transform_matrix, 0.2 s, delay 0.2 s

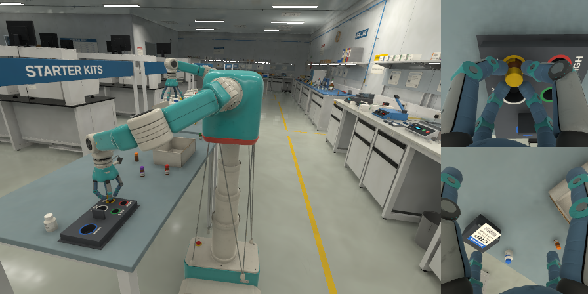R 417 -358 305, 0 0 -100, 6 100 0, 126, tips 0 -73 123, 72 0 123, 0 72 123, -72 0 123. L 434 414 53, -1 1 -100, -77 -64 0, 23, tips 0 19 123, 19 0 123, 0 -17 123, -17 0 123. Base. Camera -31 1073 538, 7 -93 -36, -99 -10 4
right matrix: -0.998 0.060 0.003 0.417 0.060 0.998 -0.002 -0.358 -0.003 -0.001 -1.000 0.305; gripper: 0.126; thumb: 0.000 -0.073 0.123; index: 0.072 0.000 0.123; middle: 0.000 0.072 0.123; ring: -0.072 0.000 0.123
left matrix: 0.641 -0.768 -0.010 0.434 -0.768 -0.641 0.006 0.414 -0.011 0.004 -1.000 0.053; gripper: 0.023; thumb: 0.000 0.019 0.123; index: 0.019 0.000 0.123; middle: 0.000 -0.017 0.123; ring: -0.017 0.000 0.123
base: 0.000 0.000 0.000

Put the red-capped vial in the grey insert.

right matrix: -0.988 0.153 0.001 0.332 0.153 0.988 0.006 -0.407 0.000 0.006 -1.000 0.290
left matrix: 0.640 -0.768 -0.010 0.418 -0.768 -0.641 0.005 0.384 -0.010 0.005 -1.000 0.093; gripper: 0.054; thumb: 0.000 0.034 0.123; index: 0.034 0.000 0.123; middle: 0.000 -0.034 0.123; ring: -0.034 0.000 0.123
